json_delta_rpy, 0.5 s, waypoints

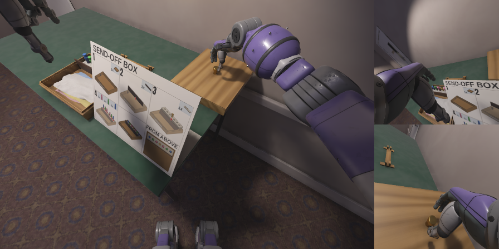R 739 -136 883, 7 2 -100, 96 26 7, 48, tips 15 15 124, 24 78 126, 6 78 125, -10 40 67. L 478 290 1137, 26 3 -97, -96 -13 -26, 62, tips 15 5 125, 15 -99 125, 6 -43 74, -10 -40 66. Base. Head 0 58. Camera 157 0 1295, 53 0 -85, 0 -100 0

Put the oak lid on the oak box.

{"right": {"position": {"x": 0.0, "y": -1.2, "z": -31.5}, "rotation": {"roll": -0.4, "pitch": 0.0, "yaw": 0.4}, "thumb": {"thumb_x": 0.1, "thumb_y": -0.1, "thumb_z": 0.0}, "index": {"index_x": 0.0, "index_y": 0.5, "index_z": 0.0}, "middle": {"middle_x": 0.0, "middle_y": -0.1, "middle_z": 0.0}, "ring": {"ring_x": 0.0, "ring_y": 0.0, "ring_z": 0.1}}, "left": {"position": {"x": 0.0, "y": 0.1, "z": -0.2}, "thumb": {"thumb_x": 0.1, "thumb_y": -0.3, "thumb_z": 0.1}, "index": {"index_x": 0.0, "index_y": -0.1, "index_z": 0.0}, "middle": {"middle_x": 0.0, "middle_y": 0.0, "middle_z": -0.1}, "ring": {"ring_x": 0.0, "ring_y": 0.0, "ring_z": -0.1}}, "base": {"forward": 0.1, "left": -0.2, "turn_left": 0.0}}
